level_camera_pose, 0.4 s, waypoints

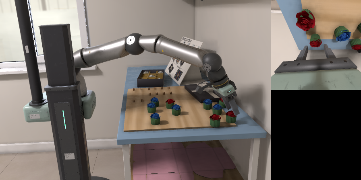R 378 411 1015, 42 91 5, -11 0 99, 56. Camera 475, -2 29 96, 100 6 0
R594603504542591505489500599056

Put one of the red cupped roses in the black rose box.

R594604504542591505489500599057
